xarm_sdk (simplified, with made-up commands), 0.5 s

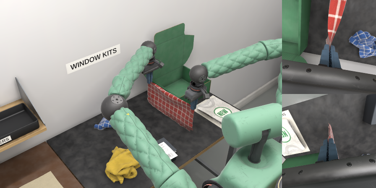R 541 -216 203, 6 -1 -100, -1 100 -1, 2. L 869 -195 203, -5 0 -100, -2 100 0, 3. Base. Camera -289 776 1223, 63 -50 -59, -62 -78 -2
right.set_servo_cartesian([540.6, -215.7, 203.4, -179.5, 3.2, -179.2])
right.set_gripper_position(16)
left.set_servo_cartesian([868.7, -195.1, 203.2, -179.8, -2.6, -179.1])
left.set_gripper_position(24)
base.move(0.0, 0.0, 0.0)

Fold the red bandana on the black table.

right.set_servo_cartesian([540.1, -161.8, 207.5, -179.7, 3.2, -179.2])
right.set_gripper_position(0)
left.set_servo_cartesian([867.0, -130.1, 206.2, -179.9, -2.8, -179.1])
left.set_gripper_position(45)
